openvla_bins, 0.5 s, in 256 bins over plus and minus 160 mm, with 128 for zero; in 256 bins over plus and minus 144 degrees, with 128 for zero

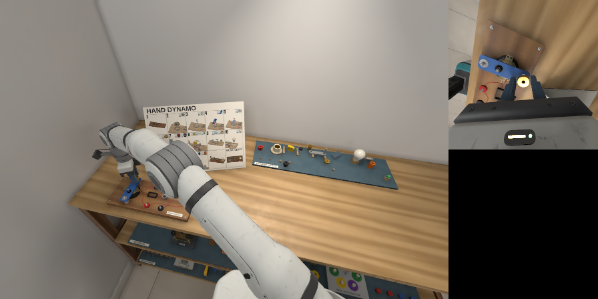R -365 111 829, 0 71 70, -25 -68 69, 31. Base. Camera 730, 0 -71 -71

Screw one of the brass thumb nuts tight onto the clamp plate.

128 129 128 128 89 89 72 128 128 128
